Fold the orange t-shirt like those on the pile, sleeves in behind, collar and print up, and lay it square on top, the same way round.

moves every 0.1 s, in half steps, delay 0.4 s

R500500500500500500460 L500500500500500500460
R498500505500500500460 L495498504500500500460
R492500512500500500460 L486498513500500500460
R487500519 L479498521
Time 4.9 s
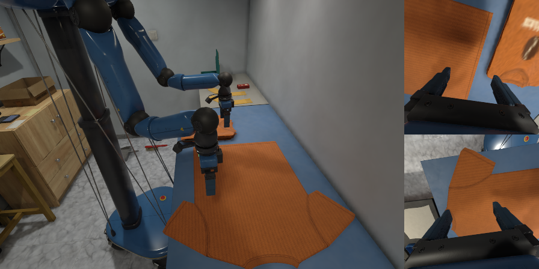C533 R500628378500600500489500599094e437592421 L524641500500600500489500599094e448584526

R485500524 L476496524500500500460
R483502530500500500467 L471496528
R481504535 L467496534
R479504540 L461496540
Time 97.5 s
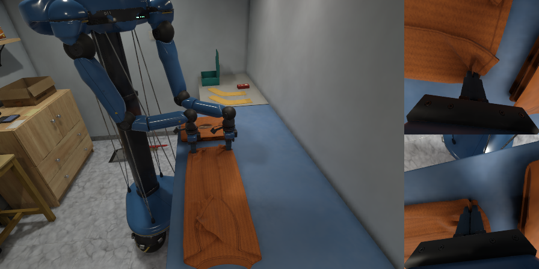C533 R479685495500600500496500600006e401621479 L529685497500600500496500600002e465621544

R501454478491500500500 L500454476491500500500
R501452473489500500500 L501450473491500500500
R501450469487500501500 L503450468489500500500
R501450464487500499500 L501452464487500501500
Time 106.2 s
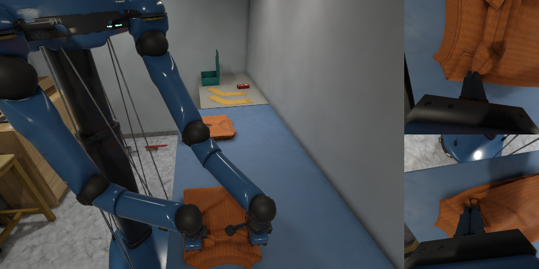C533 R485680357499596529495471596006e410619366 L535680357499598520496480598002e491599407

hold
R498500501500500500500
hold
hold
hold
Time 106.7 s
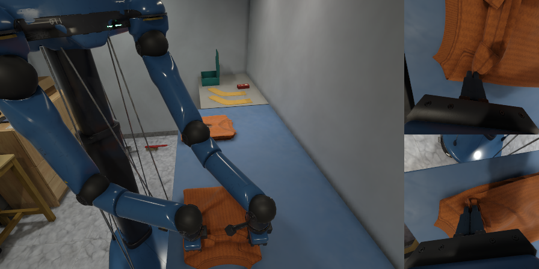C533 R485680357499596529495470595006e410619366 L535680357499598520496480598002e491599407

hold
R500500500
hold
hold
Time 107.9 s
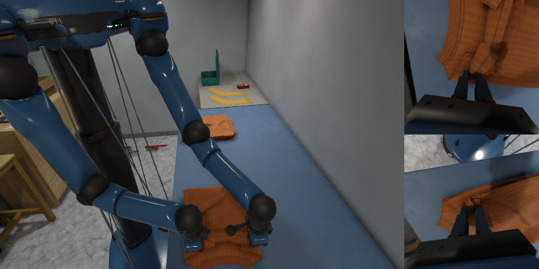C533 R485680355499597526495474597019e410619366 L536680356499599517496483599019e491599407

R501504464484500498500 L501504469484500498500
R502504460482500499500 L500504467482500499500
R503502457480500500500 L501502462479500498500
R503496459479500498500 L503494463479500498500
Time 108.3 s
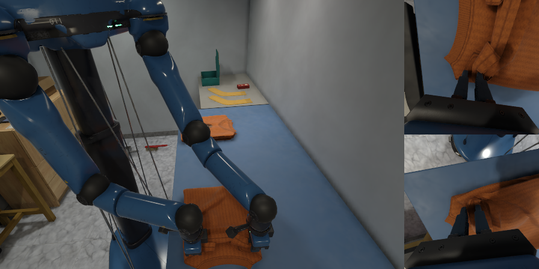C533 R485681350499599516495484599019e410619366 L536681351499600509496491600019e491599407

R502486462481502497500 L502486466482500499500
R499476474484502498500 L502476475487500499500
R500468485487500499500 L500468485489500500500
R499460498487500499500 L498462496489500500500
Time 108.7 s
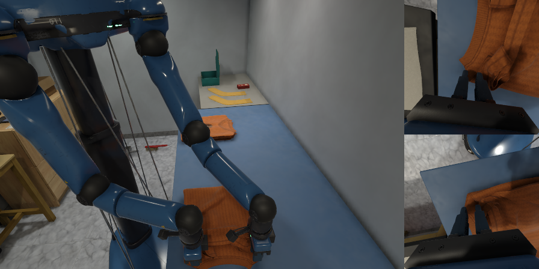C533 R486681341500600502495498600019e411619366 L536681343500600495496505600019e490600408

R500456509487500499500 L499458507491500500500
R498456516487500501500 L499456518493500499500
R498458521489500500500 L498458521493500499500
R499462522491500500500 L499462522496500500500
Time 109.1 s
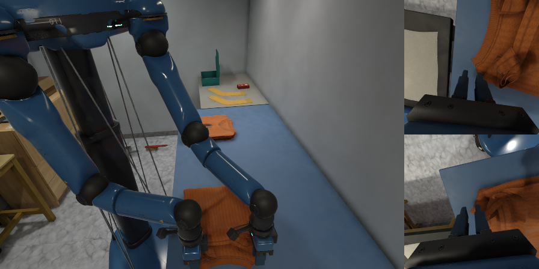C533 R486675337501600491496509600019e410619367 L536675339500599485496515599019e489602411

R498468521491500500500 L499466522496500502500
R499472518494500501500 L499472518496500502500
R500474515496500500500 L498476516497500499500
R500484509 L500486509
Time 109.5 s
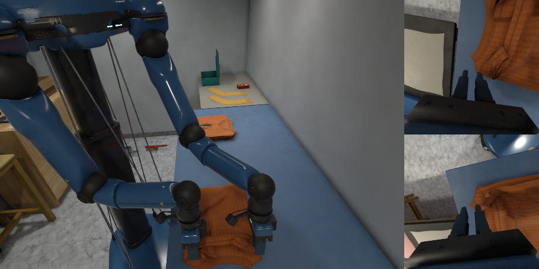C533 R486666340501599484496516599019e409620369 L536666343501598480496520598019e486607416

hold
L500498500
R500500500
R498500501500500500524 L499500503500500500481
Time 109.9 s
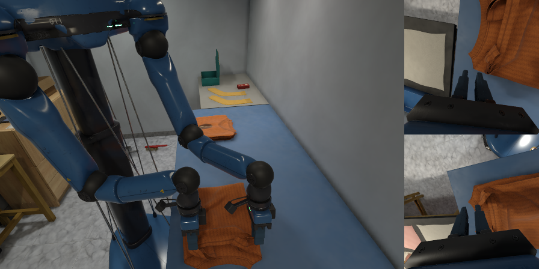C533 R486660344501598479496521598019e408620371 L536660346501598478496522597019e484610420

R491498500 L492500510
R480498500 L481500522
R471498500 L473500532501500502500
R467500500 L470500540
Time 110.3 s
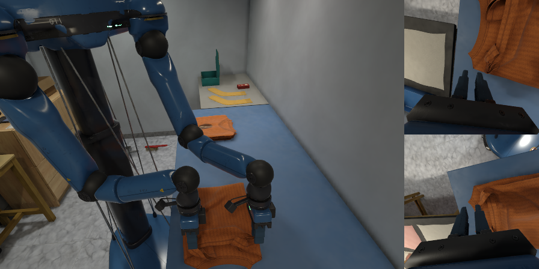C533 R485660344501598479496521598019e408620371 L536660346501598478496522598019e484610420

R463498501501498502500 L467502548502500499500
R459500505503498501500 L462508557504500500500
R458500514 L459518565505500502500
R459500521 L460528571507500501500
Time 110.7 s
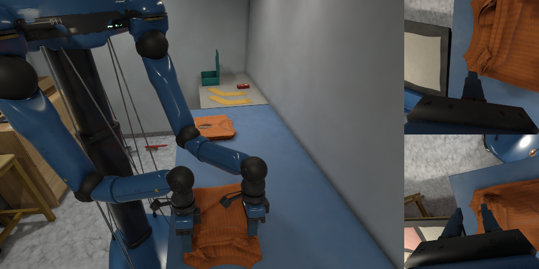C533 R480660344501598479496521598043e403621372 L531660353501598478496522598000e480614426

R466498522 L464536567506500499500
R474500520 L471540557506500499500
R483500516 L482542539507500501500
R490500511 L492540521507500501500
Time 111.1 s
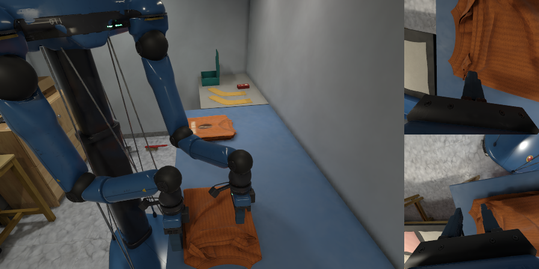C533 R471660347501598480495520598043e394623373 L523664367500598482495518598000e471620437

L497534508507500501500
R498502501 L496530502
R498500501 L499522498502500499500
L500518500502500499500
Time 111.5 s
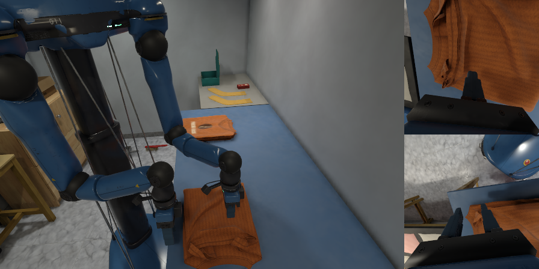C533 R467660350501598480495520598043e390623374 L518672376500599486495514599000e466622443

L500510500502500499500
L499502498
hold
hold
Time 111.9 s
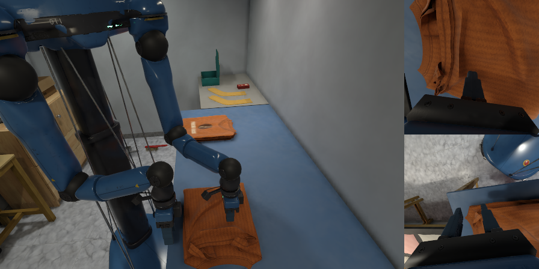C533 R467660350501598480495520598043e390623374 L518678376500599489495511599000e466622443

L502500495
L501502488
L500502485501500502500
L502502484503500501500
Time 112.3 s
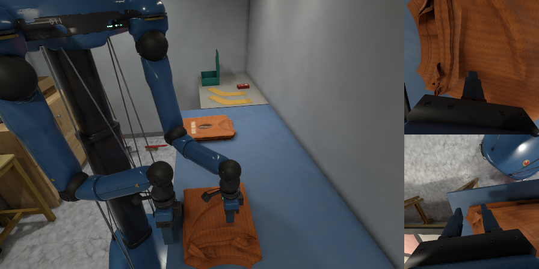C533 R466660351501598480495520598043e390623374 L518679376501599490495510599000e466622443

L501502482
L500502480
L502502479
L503502477502500499500
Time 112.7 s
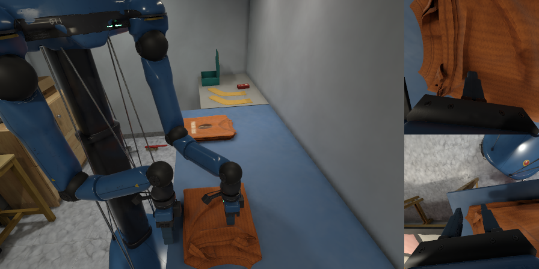C533 R466660351501598480495520598043e390623374 L518679373500600491495509599000e468621440

L501504473
L502504471
L502506471503500501500
L501506469
